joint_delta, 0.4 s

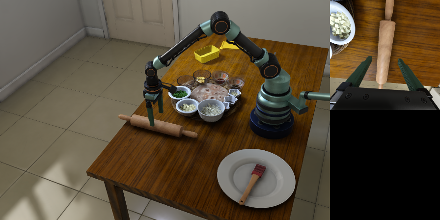R joints 26 40 88 52 23, 427 -212 78, 0 0 -100, 76 65 0, 78. Camera 820 843 1017, -30 -72 -63, -90 43 -8

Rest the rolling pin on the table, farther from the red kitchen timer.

R508513480507502500
